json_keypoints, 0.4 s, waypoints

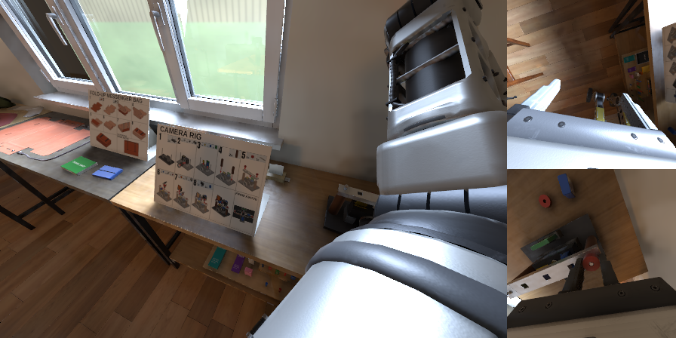R 7 -595 155, 1 1 -100, -97 -23 -1, 28. L 392 281 337, 15 0 -99, 0 -100 0, 110. Base. Head -40 41. Camera 104 -54 538, 58 -48 -66, -64 -76 0
{"right": {"points": [6.1, -596.1, 274.9, 30.5, -589.6, 155.1, -16.6, -600.8, 154.7]}, "left": {"points": [374.0, 281.7, 455.9, 391.6, 216.3, 337.5, 391.8, 346.3, 337.1]}, "base": [0.0, 0.0, 0.000], "head": [-0.700, 0.720]}

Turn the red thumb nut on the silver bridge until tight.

{"right": {"points": [5.7, -596.9, 275.8, 26.6, -608.3, 156.0, -12.3, -584.9, 155.6]}, "left": {"points": [374.0, 281.6, 455.8, 391.7, 216.2, 337.3, 391.9, 346.2, 336.9]}}
